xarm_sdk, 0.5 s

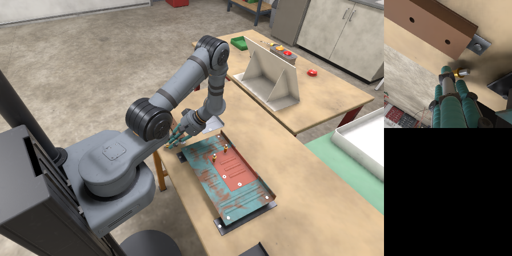R 360 187 30, -54 39 -75, 61 -43 -66, 23. Base. Camera 28 -405 802, 44 55 -71, 78 -62 -1
arm.set_servo_cartesian([359.8, 186.8, 30.4, -138.3, -0.7, 54.5])
arm.set_gripper_position(155)
base.move(0.0, 0.0, 0.0)

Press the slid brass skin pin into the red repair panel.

arm.set_servo_cartesian([402.2, 154.9, 62.2, -135.4, -0.5, 54.7])
arm.set_gripper_position(135)
base.move(-0.1, -0.2, 0.0)
